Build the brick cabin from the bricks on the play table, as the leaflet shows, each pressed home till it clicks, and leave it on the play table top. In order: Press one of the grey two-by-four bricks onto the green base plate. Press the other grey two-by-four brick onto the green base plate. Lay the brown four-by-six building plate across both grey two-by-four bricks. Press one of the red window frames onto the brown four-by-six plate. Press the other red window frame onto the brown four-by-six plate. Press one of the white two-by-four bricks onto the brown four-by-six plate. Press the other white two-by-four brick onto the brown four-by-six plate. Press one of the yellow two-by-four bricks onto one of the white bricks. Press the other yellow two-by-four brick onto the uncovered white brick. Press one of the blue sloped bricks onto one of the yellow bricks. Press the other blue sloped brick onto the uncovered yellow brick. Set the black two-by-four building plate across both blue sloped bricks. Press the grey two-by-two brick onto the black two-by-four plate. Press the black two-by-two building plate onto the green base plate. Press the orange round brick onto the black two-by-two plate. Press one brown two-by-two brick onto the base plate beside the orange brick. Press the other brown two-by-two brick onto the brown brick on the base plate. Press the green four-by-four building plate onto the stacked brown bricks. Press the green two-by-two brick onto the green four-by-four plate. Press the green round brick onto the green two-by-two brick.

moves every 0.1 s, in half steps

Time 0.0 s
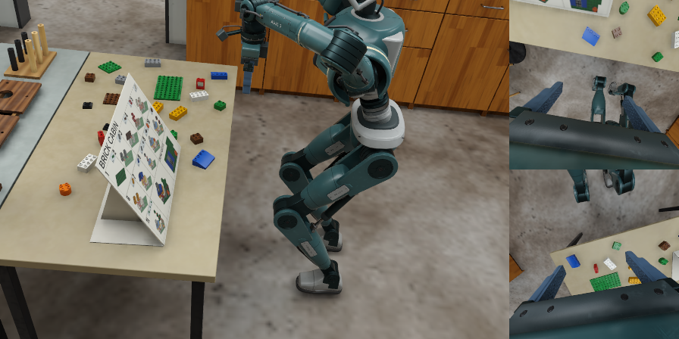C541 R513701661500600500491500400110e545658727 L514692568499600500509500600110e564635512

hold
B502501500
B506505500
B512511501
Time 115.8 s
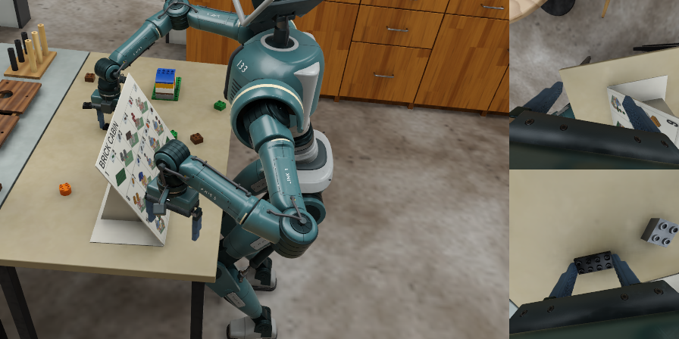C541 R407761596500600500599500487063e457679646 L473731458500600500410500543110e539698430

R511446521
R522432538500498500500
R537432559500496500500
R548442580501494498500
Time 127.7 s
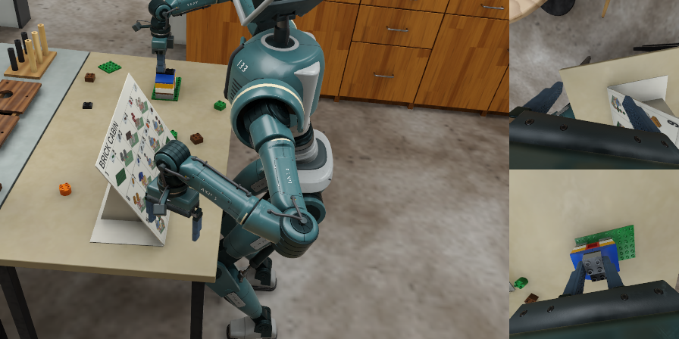C541 R441738657501600500500500600037e506673692 L473731458500600500410500543110e539698430

hold
hold
hold
hold
R498486499
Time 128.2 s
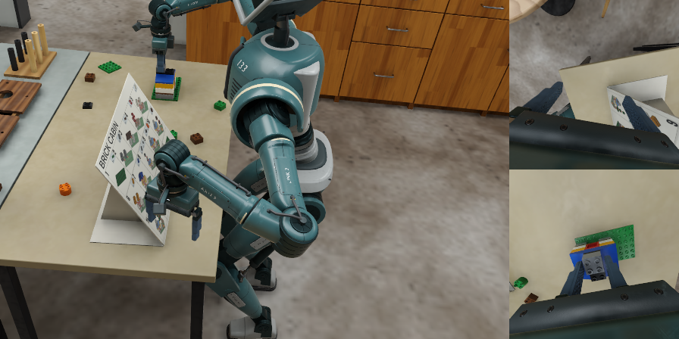C541 R441737657501600500500500600038e506673692 L473731458500600500410500543110e539698430

R497472498
R482456492500498500500
R464450483
R438468468500496500500e438470471
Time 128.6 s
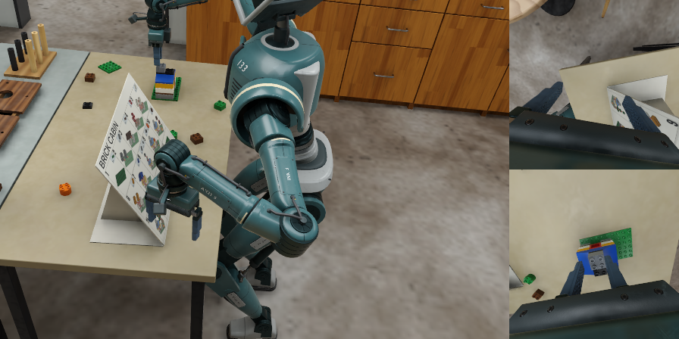C541 R437729655501600500499500600038e502670690 L473731458500600500410500543110e539698430

R416494457500496500503e415470455
R403514452500496500500
R400526450500496500500
R401532448499494502500
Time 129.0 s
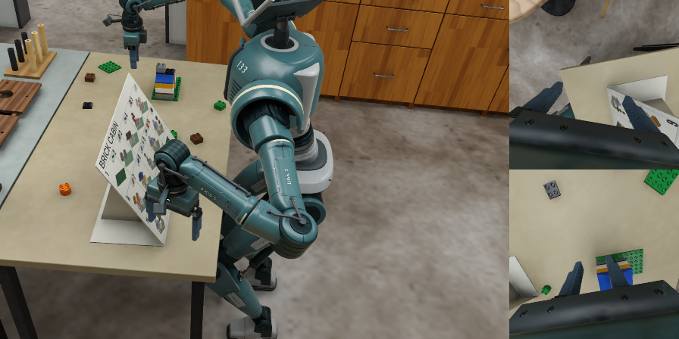C541 R416730645501600500496500600041e483666678 L473731458500600500410500543110e539699429

R401530448501494503500
R400530450501494503500
R401534451
R412544457500496500500
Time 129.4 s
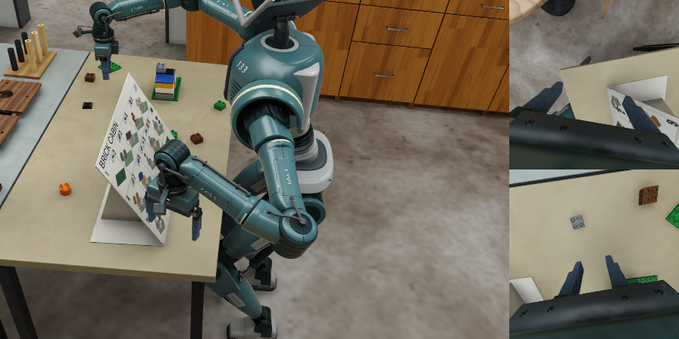C541 R395736634500600500492500600041e464671660 L473731458500600500410500543110e539699429

R422552463502496501500
R438566471501496503500
R460580481
R479574492
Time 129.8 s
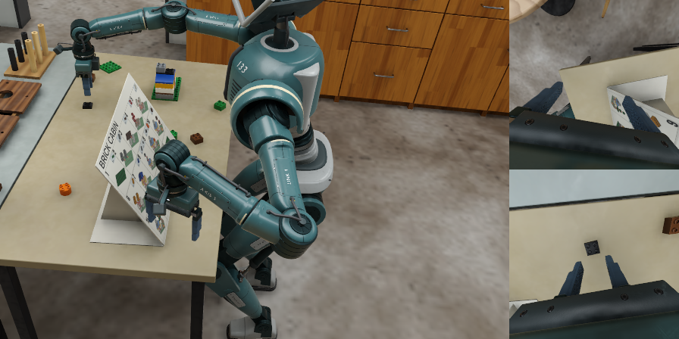C541 R382750627500600500489500599041e455683639 L473731458500600500410500543110e539699429

R491554499502498501500
R497528501
R500512500
hold
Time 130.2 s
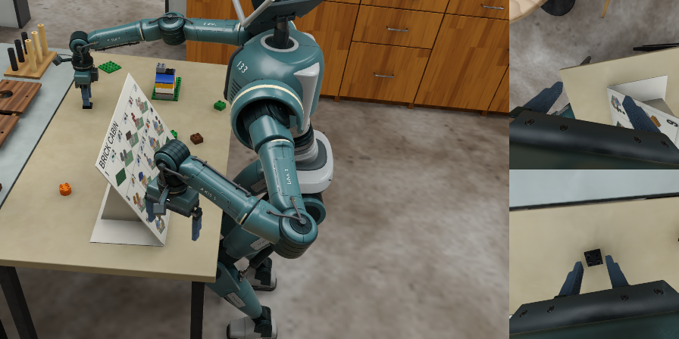C541 R380757627500600500488500599041e454688634 L473731458500600500410500543110e539699429

hold
hold
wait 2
R500506500498500499495
R500514500498500499489
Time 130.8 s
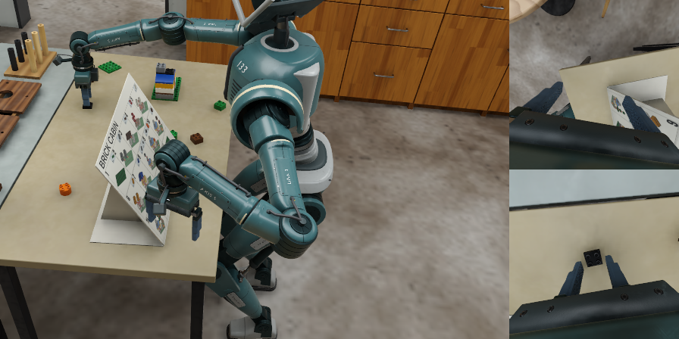C541 R380758627500600500488500599038e454688634 L473731458500600500410500543110e539699429

R499518497
R499516497
hold
hold
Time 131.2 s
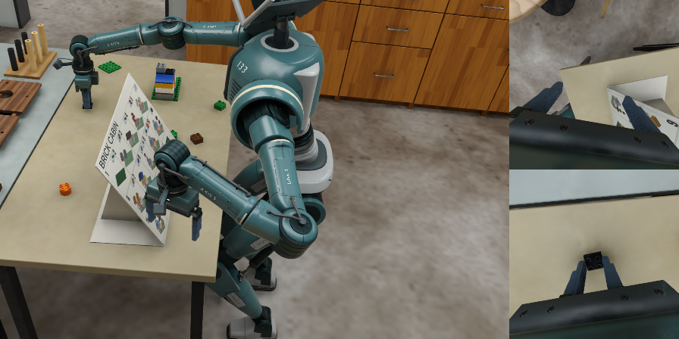C541 R380761627500600500488500599030e454690632 L473731458500600500410500543110e539699429

R499500502502500501487
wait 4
R500500500500500500490
hold
hold
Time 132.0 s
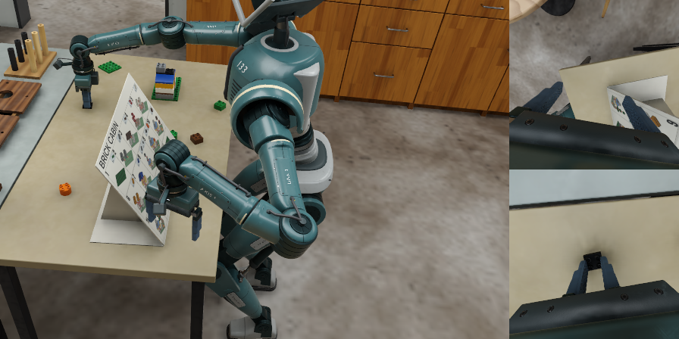C541 R380761627500600500488500599025e454690632 L473731458500600500410500543110e539699429

R502486501
R504470505
R516446521
R530432539498502499500
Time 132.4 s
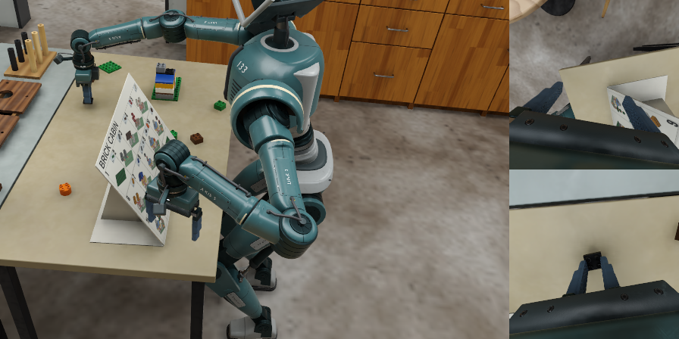C541 R382754629500600501488499599025e455685639 L473731458500600500410500543110e539699429

R547436562
R561450578500502500500e551448607
R571462584500504500500
R579470582498504499500
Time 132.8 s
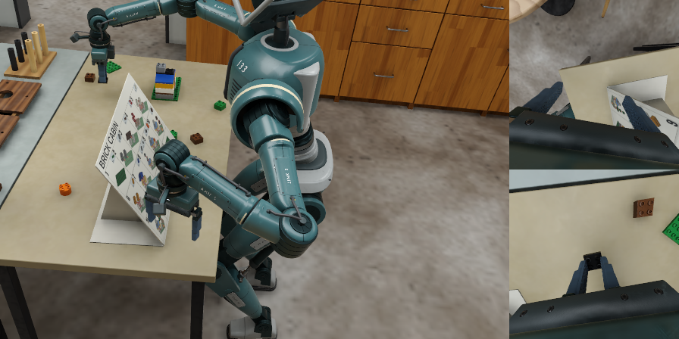C541 R394742644499600500490499600025e466674663 L473731458500600500410500543110e539698430

R585476576499504497500
R590476572501504498500
R595478568501504498500
R598480562501504498500
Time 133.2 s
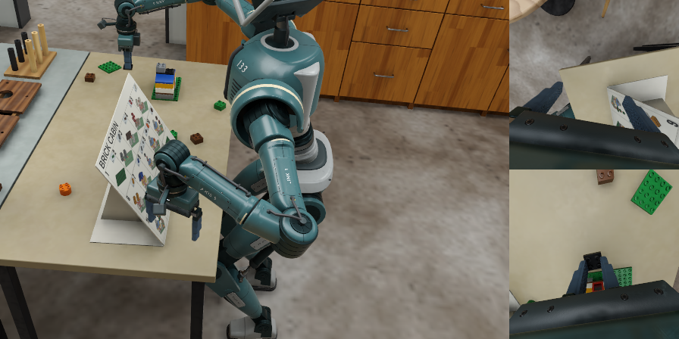C541 R414737660499600500494500600025e485671681 L473731458500600500410500543110e539698430

R599482556500504500500
R602482556500504500500
R600486555
R597496553501504498500
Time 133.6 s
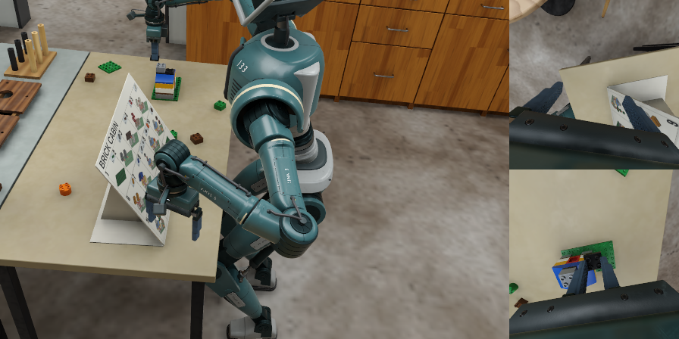C541 R436734673499600500496500600025e509674693 L473731458500600500410500543110e539698430

R585526545
R569556536499502497500
R544580524499502497500
R522586513500502500500
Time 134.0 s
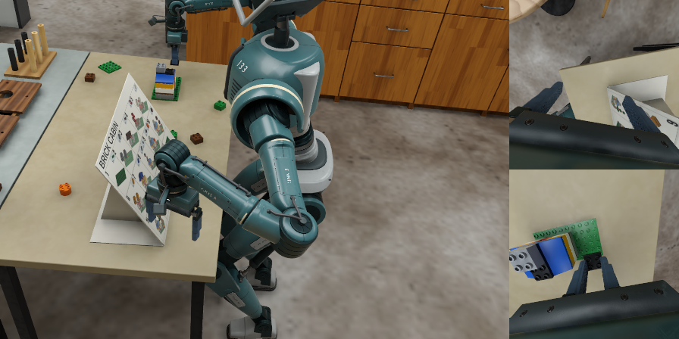C541 R451745680500600500499500600025e524680696 L473731458500600500410500543110e539698430

R509568505
R502544501
R500520500
hold
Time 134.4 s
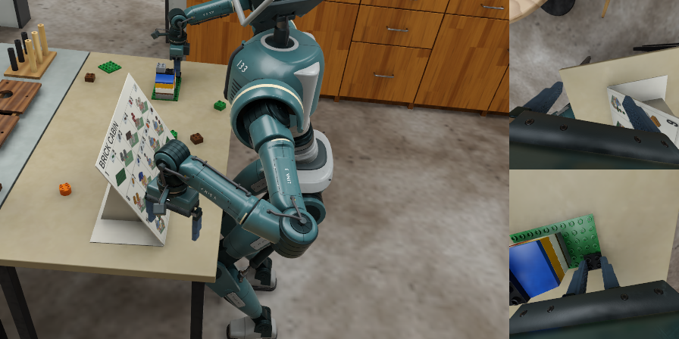C541 R452755681500600501499499600025e523680695 L473731458500600500410500543110e539698430

hold
hold
hold
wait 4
R501510498
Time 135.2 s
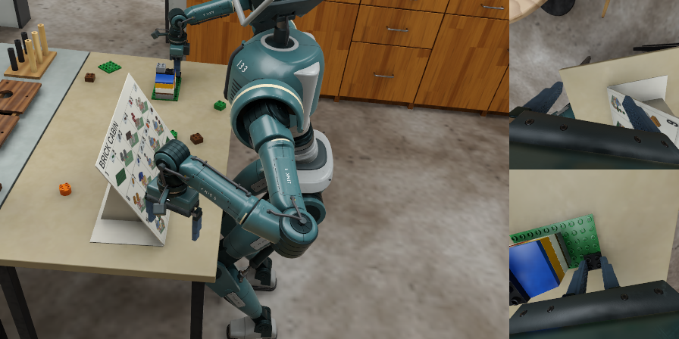C541 R452755681500600501499499600025e523680695 L473731458500600500410500543110e539698430

R503518499
R502518501
R500514500
R500516500
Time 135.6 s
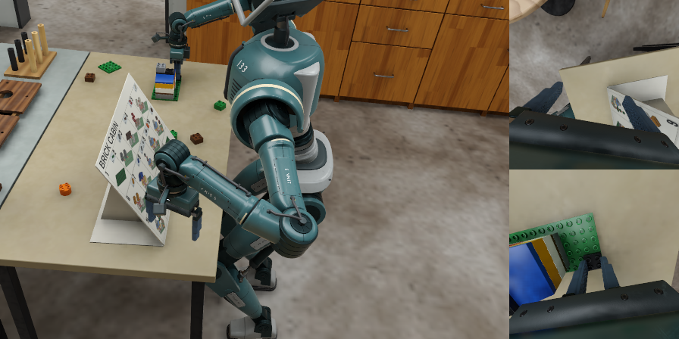C541 R453759681500600501499499600025e523681695 L473731458500600500410500543110e539698430

R500520500501500498500
R500524500
R500524500
R502526501498500499500
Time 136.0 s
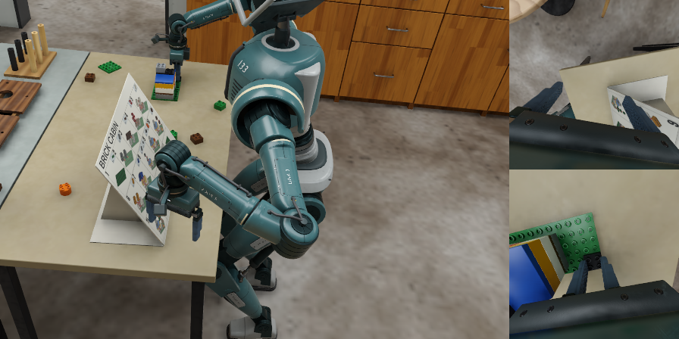C541 R452760681500600501499499600025e521681695 L474731458500600500410500543110e539698430

hold
hold
R502512501
R502502501498500499510
R500500500498500499508
